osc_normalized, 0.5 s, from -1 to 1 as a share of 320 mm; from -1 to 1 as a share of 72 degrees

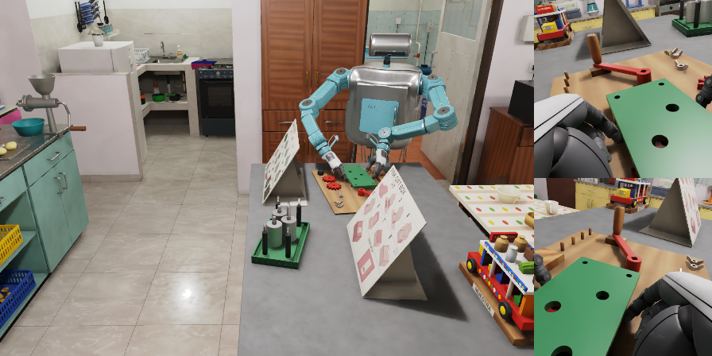R 579 -48 25, -27 46 -85, 86 52 1, 49, tips 12 3 124, 14 90 125, 6 44 75. L 513 56 25, 30 -44 -85, -83 -56 0, 49, tips 12 -3 124, 14 -90 125, 6 -44 74. Base. Camera 2422 431 854, -82 -40 -41, -43 90 -1

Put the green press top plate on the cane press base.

[-0.005, 0.007, 0.055, 0.000, 0.000, 0.000, -0.01, 0.010, 0.002, -0.001, 0.004, 0.001, -0.001, 0.000, 0.000, 0.000, 0.003, -0.007, 0.051, 0.003, -0.001, -0.001, -0.01, 0.014, -0.002, 0.001, 0.000, 0.000, 0.000, 0.000, 0.000, 0.000, 0.000, 0.000, 0.000]
